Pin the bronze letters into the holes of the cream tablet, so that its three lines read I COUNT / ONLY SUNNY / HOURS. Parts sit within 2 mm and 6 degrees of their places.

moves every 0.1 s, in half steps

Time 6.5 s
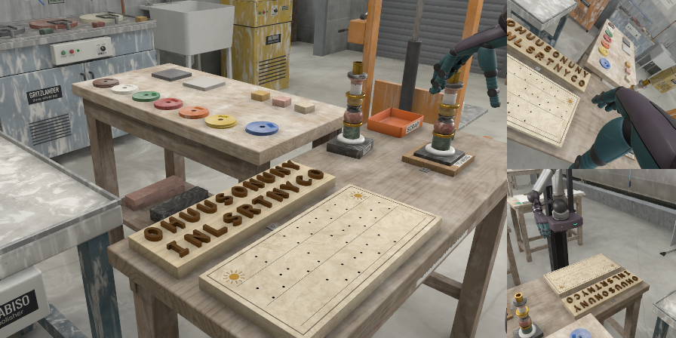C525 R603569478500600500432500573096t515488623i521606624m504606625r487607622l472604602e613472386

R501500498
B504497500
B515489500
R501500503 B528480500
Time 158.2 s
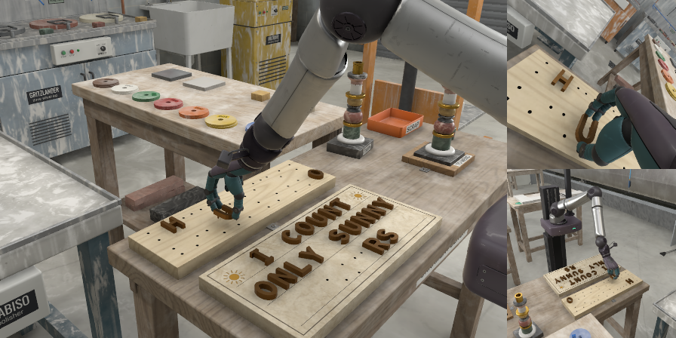C525 R492635480499600500426500567041t515518625i524573625m506573625r490541557l479541552e536520406

R623498452
R622498454r499501499l500501500
R622498454
R623498452
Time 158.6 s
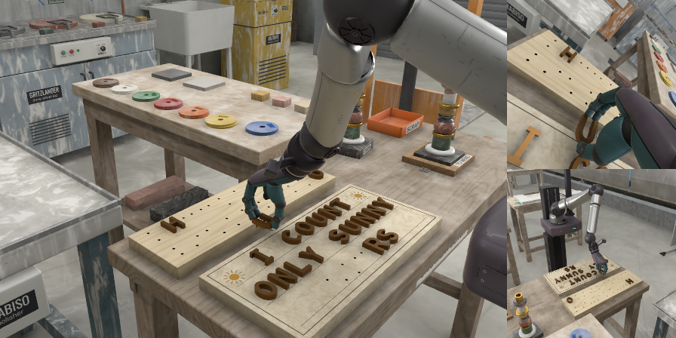C525 R512635471499600500426499567041t515518625i524573625m506573625r490542556l478542551e535519396

R621500451
R621500451
R621500451
R623498452
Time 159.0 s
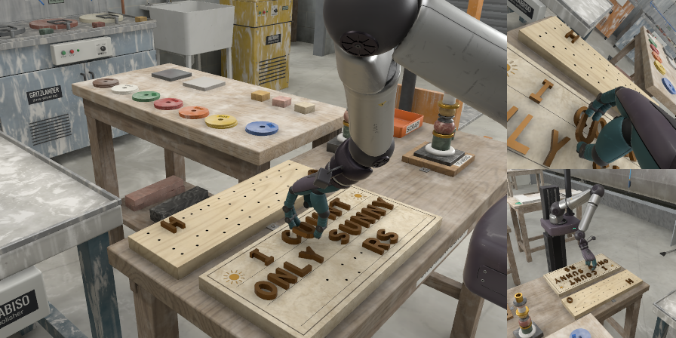C525 R533635463500600500426499567041t515518625i524573625m506573625r490542556l478542551e535520390

R620500453
R609500456e491522513
R595502462
R571506472
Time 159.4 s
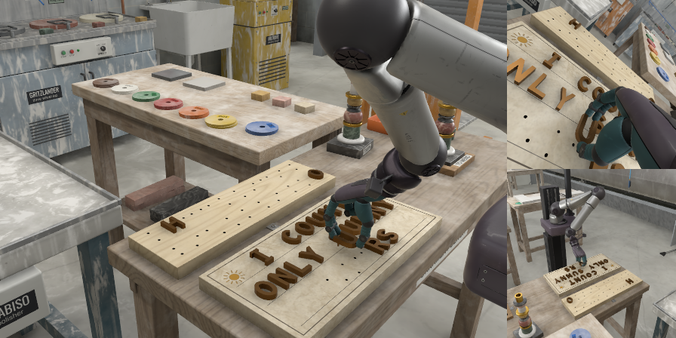C525 R551635455499600500426499567041t515518625i524573625m506573625r490542556l478542551e533524391

R551512482
R528510490
hold
hold
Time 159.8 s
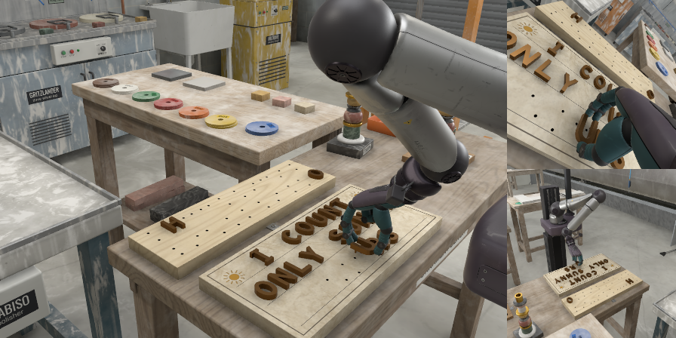C525 R558637453500600500426500567041t515518625i524573625m506573625r490542556l478542551e531528393

hold
hold
R502502501
R502506501
R502510501
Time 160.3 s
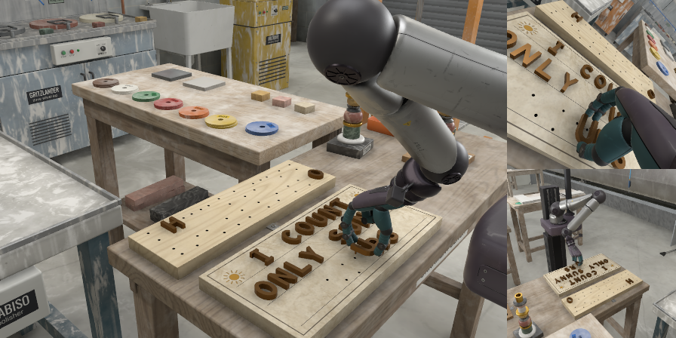C525 R558637453500600500426500567041t515518625i524573625m506573625r490542556l478542551e531529394

R502512501
R503514499
R504514500
R504514500
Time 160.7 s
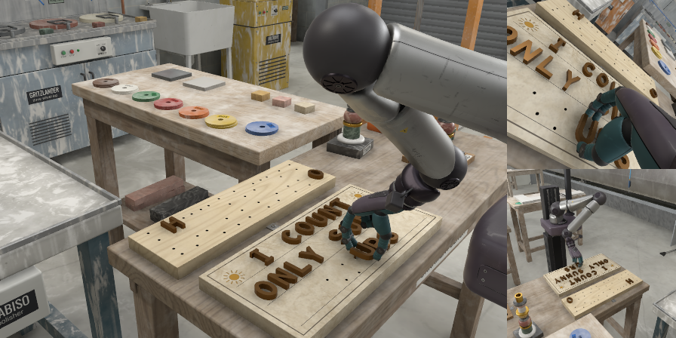C525 R558640453500600500426500567041t515518625i524573625m506573625r490542556l478542551e530532394

R504512502
R502512501
R502510501
hold
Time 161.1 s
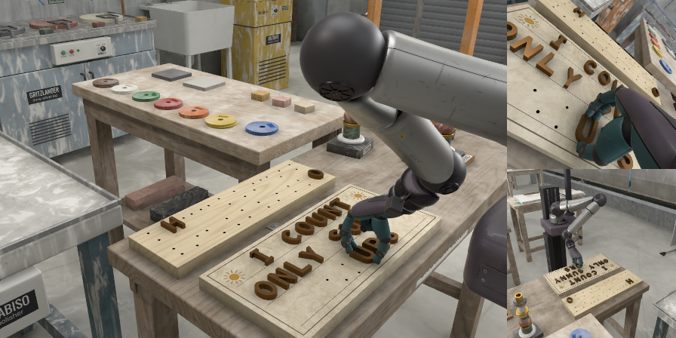C525 R558642453500600500426500567041t515517624i524573625m506573625r490542556l478542551e529534395

R503498499
hold
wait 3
Rt500512498i500494499m499494499r500501500
Rt500510498m500495499
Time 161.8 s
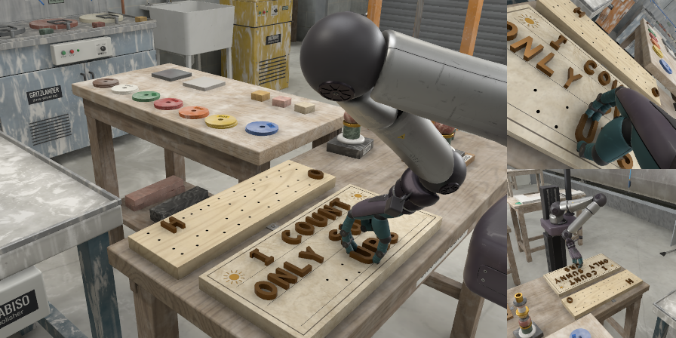C525 R558642453500600500426500567039t515519624i524572625m506573625r490543556l478542551e529534395

Rt500505500i500497500m500498500
R502498501t501500500i499500500m500500499r500499500
Rt500499500i499503500m500503500
R502498501t500497500i500505500m500504500
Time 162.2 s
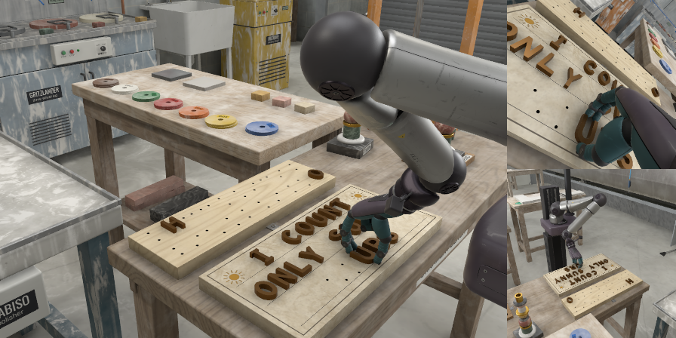C525 R558642453500600500426500567044t515516625i523574626m506574625r490542556l478542551e529534395

R503486499t500494500i500508500m500509500r500500503l501498502
R503472499t500495500m500506500r500499504l500499503
R502466501t500498500r500498508l500498505
R501474507t500501500i500501500r500499506
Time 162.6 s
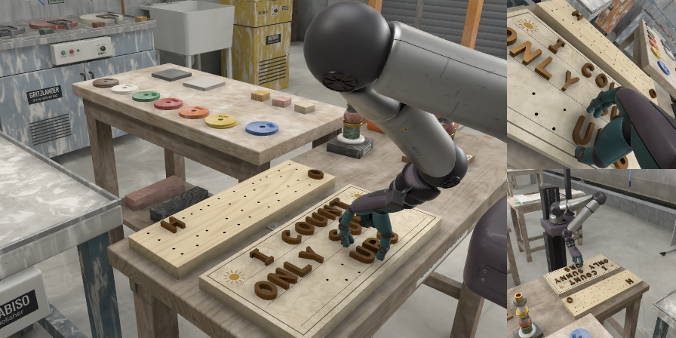C525 R558638453500600500426500567056t515511625i523582626m506581625r490541561l478541554e530530394

R498484529
R494490554r500500502l500500502
R490494587r500500502
R486496615l501500502
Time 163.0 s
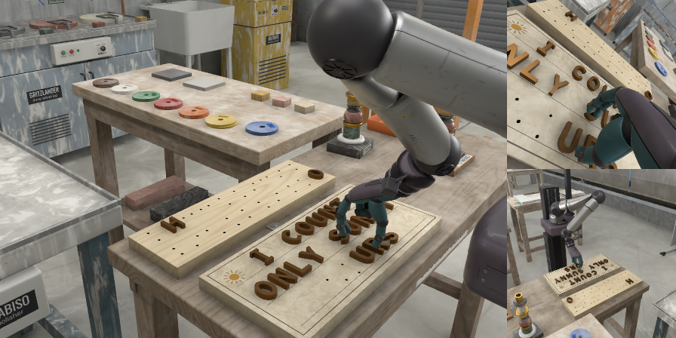C525 R556636461500600500426500567055t515512625i523582626m506581625r490540565l478540558e531528399

R484498632r500500501
R483498638
R483496638l500499501
R483498638
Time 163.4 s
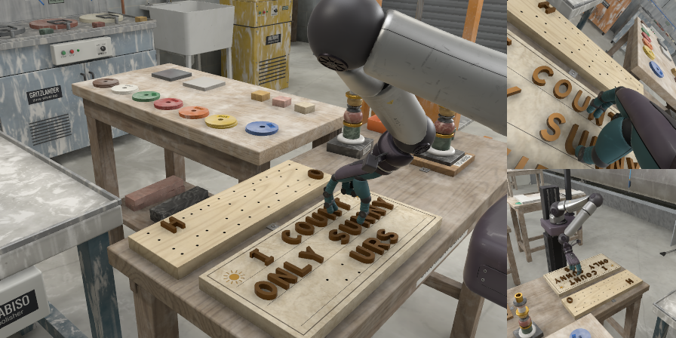C525 R553636484500600500426500567055t515512625i523582626m506581625r490540566l479539559e533530415

R483498638
R481498637
R481498637e524534578
R482498636e529536579
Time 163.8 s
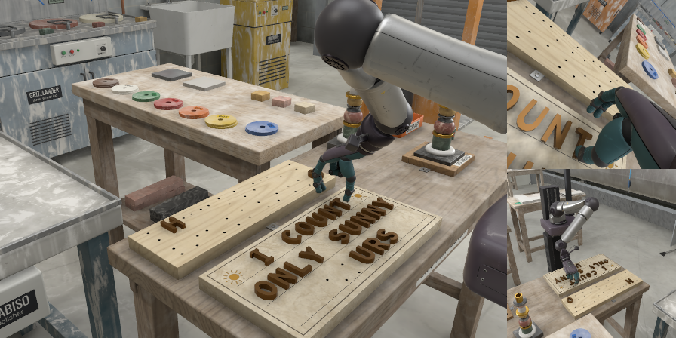C525 R550636508500600499426500567055t515512625i523582626m506581625r490540566l478539560e538534430

R484498637e534542581
R482498636e538544581
R484498625e539546575
R484500611e540542566
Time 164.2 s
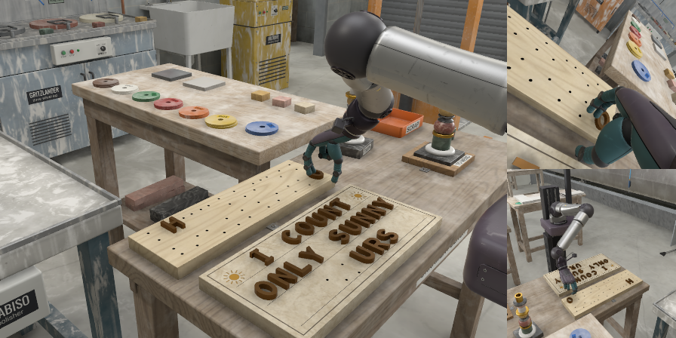C525 R546636531500600499426501567055t515512625i523582626m506581625r490540566l478539560e544541443

R489504585e534536552
R493508560e527530539
R497508532e514524521
Re506514510
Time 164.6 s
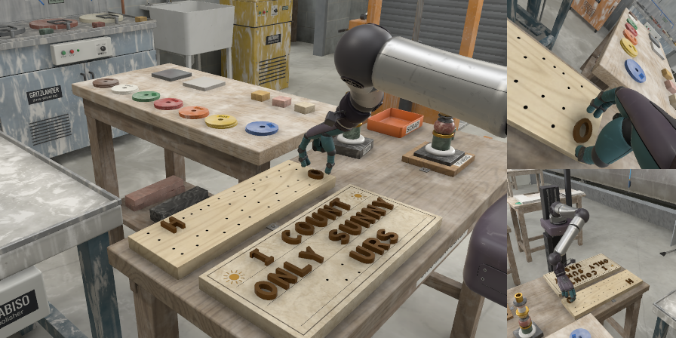C525 R545637543500600500426500567055t515512625i523582626m506581625r490540566l478539560e549547451

hold
hold
hold
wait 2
R501500498500498500500
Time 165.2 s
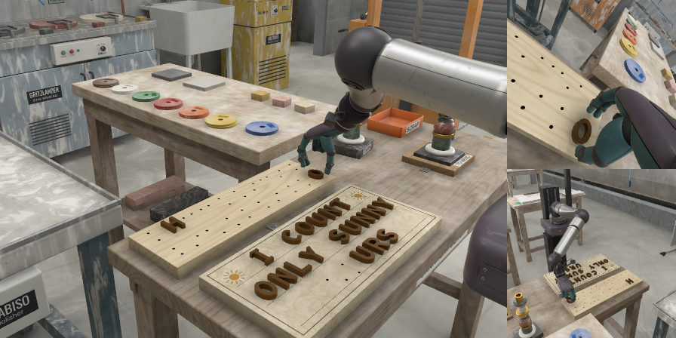C525 R545638544500600500426500567055t515512625i523582626m506581625r490540566l478539560e549547451

hold
hold
R501498498
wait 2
R501508498500502500500
R501518498
